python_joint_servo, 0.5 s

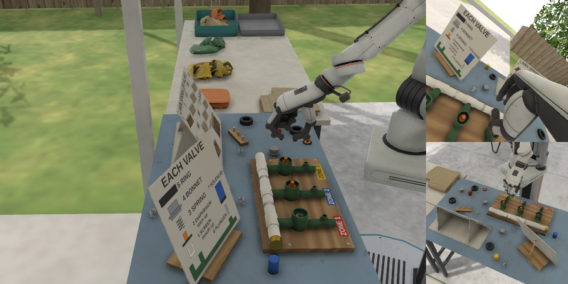R joints -48 -12 134 -54 33 58, 425 309 1050, 7 2 -100, 96 28 7, 10, tips 24 44 155, 25 89 157, 9 62 105, -14 57 94, -30 55 85. Torso joints 541. Base. Camera 192 1454 1723, 34 -79 -51, -92 -38 -1
arm.servo_j([-0.831, -0.210, 2.341, -0.943, 0.583, 1.007])
arm.gripper.move(0.010)
arm.move_thumb(0.024, 0.044, 0.155)
arm.move_index(0.025, 0.089, 0.157)
arm.move_middle(0.009, 0.062, 0.105)
arm.move_ring(-0.014, 0.057, 0.094)
arm.move_little(-0.030, 0.055, 0.085)
torso.move(0.541)
base.move(0.000, 0.000, 0.000)

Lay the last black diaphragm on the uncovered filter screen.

arm.servo_j([-0.517, -0.267, 2.309, -0.337, 0.455, 0.178])
arm.move_little(-0.030, 0.056, 0.084)
